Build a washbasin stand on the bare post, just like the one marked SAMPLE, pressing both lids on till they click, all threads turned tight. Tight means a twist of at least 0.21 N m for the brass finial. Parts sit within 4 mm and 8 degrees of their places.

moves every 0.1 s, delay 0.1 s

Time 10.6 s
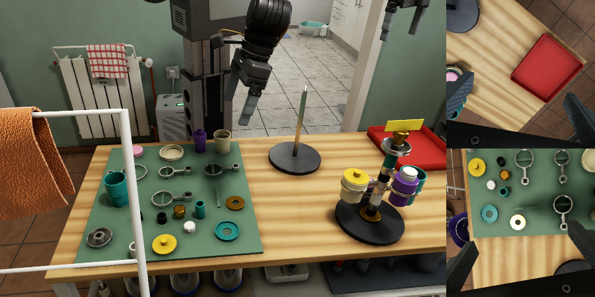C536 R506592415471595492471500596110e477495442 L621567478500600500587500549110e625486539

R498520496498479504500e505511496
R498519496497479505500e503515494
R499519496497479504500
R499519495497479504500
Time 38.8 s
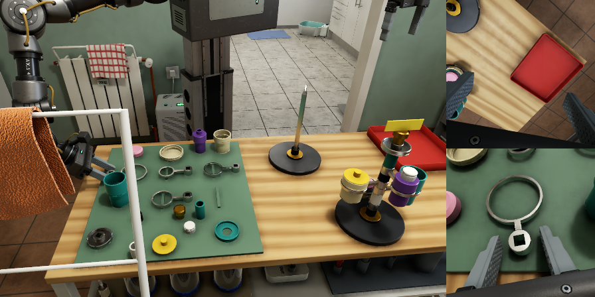C536 R416658437569571518525500403046e374551462 L621567478500600500587500549110e625485539

R500500500500501500460
R500500501500500500460
R500499501499500500460
R500500500500500500471
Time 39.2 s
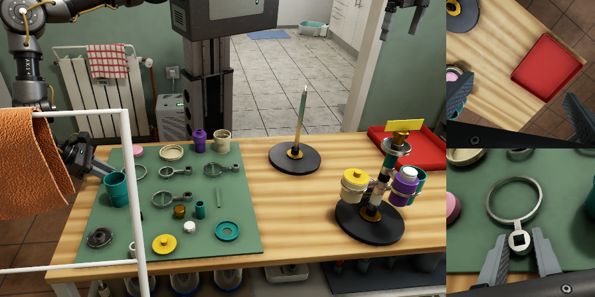C536 R416658437569571518525500403023e374551463 L621567478500600500587500549110e625485539

R500500500
hold
hold
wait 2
R501488500500499500500
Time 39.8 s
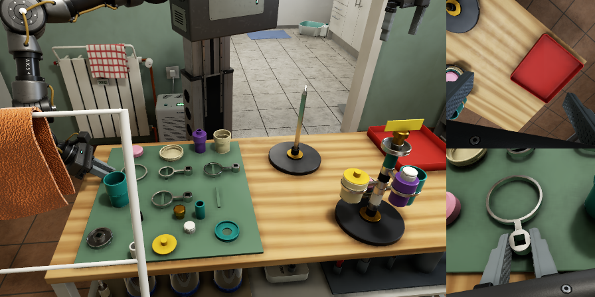C536 R416658437569570517524500403023e374551463 L621567478500600500587500549110e625485539

R502476501500498500500
R509463502499496500500
R518458505500494500500
R530454507500492499500
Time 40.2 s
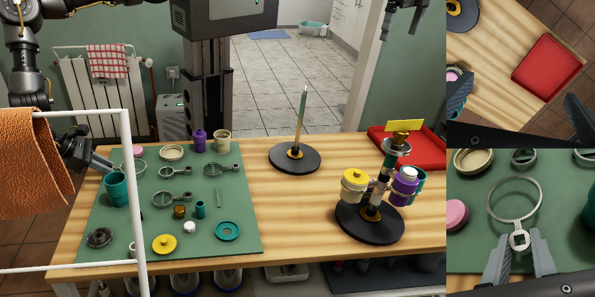C536 R416653437568571518526500403023e370546466 L621567478500600500587500549110e625485539

R539455509501491499500
R547458510501490499500
R550462510501490499500
R553465511501491499500
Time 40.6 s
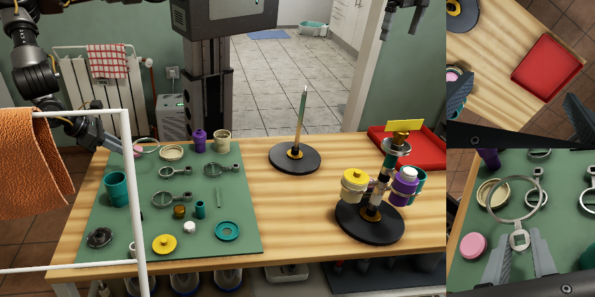C536 R430634440566571526536500407023e367542470 L621567478500600500587500549110e625485539

R554468511501491499500
R555470512501491499500
R556472512500491499500
R555474512501491499500
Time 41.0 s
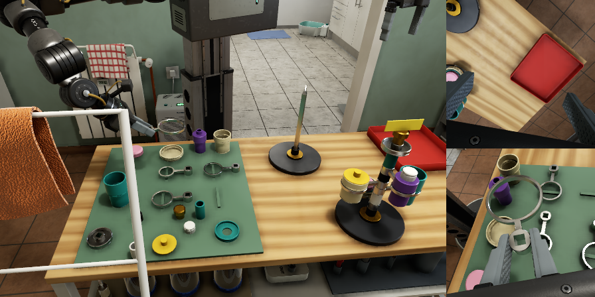C536 R451622444563570534548500412023e371541464 L621567478500600500587500549110e625485539

R556475512500491499500
R557475512501491498500
R557477512501492499500e536493466
R557478512501492499500e541491466
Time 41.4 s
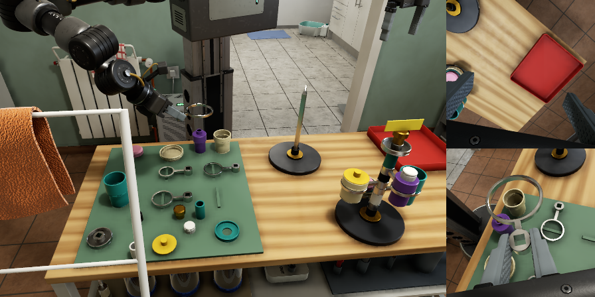C536 R472612449559569542558500418023e381541453 L621567478500600500587500549110e625485539

R558478512500491499500
R558479512500491499500
R558481512500491499500
R558481512501492499500
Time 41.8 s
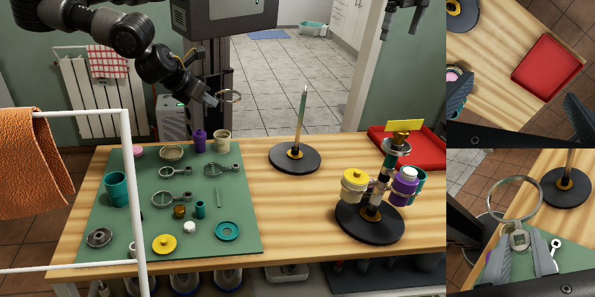C536 R494604453554568549567500426023e398538440 L621567478500600500587500549110e625485539

R558482512501492499500
R558483513501491499500e561492480
R559484513500491499500e564491484
R560485513500491499500e565490487
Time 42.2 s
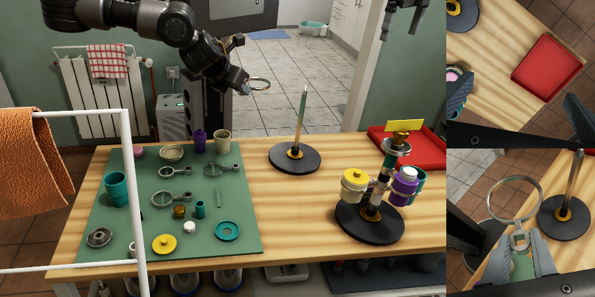C536 R517597458549567556575500434023e421535430 L621567478500600500587500549110e625485539

R560485512500492499500e566492493
R559487512501492499500e566492497
R558489512501492499500
R553493511500492499500
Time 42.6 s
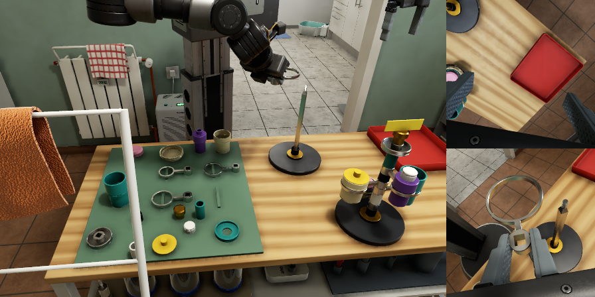C536 R539591462542567562582500443023e446532427 L621567478500600500587500549110e625485539

R546495510500493499500
R535500508500495500500
R524504505500497500500
R512505502
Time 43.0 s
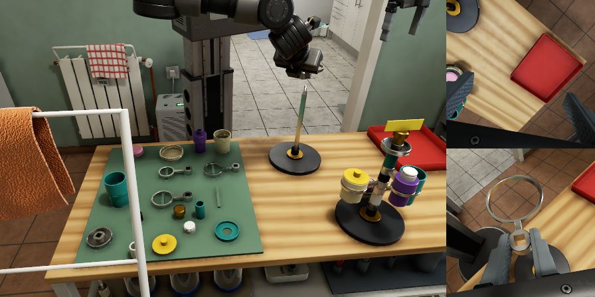C536 R558590466536566566588500452023e468530429 L621567478500600500587500549110e625485539

hold
R500500500500500499500
hold
hold
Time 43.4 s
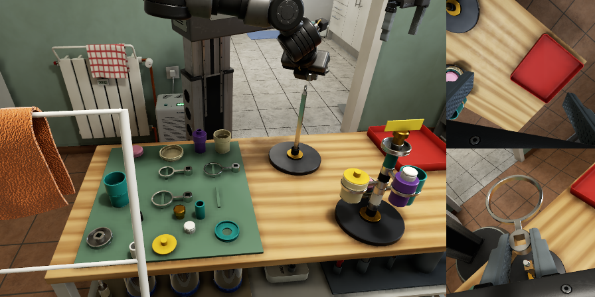C536 R561591467535566566588500453023e472530430 L621567478500600500587500549110e625485539

R497500495
R494501490501500500500
R492503488
R493506490
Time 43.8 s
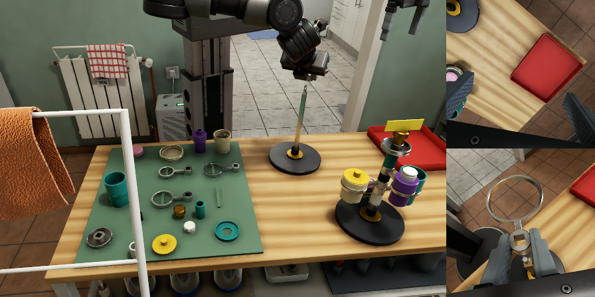C536 R560591465536566566588500453023e471530430 L621567478500600500587500549110e625485539

R496511495
R499516498
R501520500
R501521500
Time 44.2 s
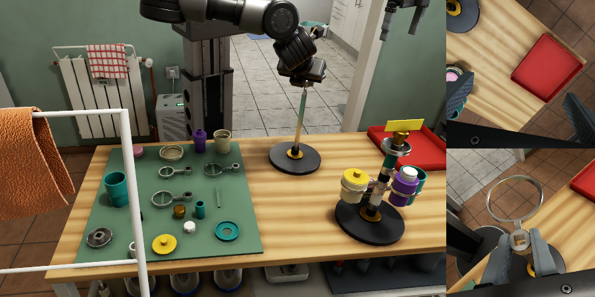C536 R558594463536565567588500453023e470532430 L621567478500600500587500549110e625485539

R500523501
R499526500
R499534500
R500541500
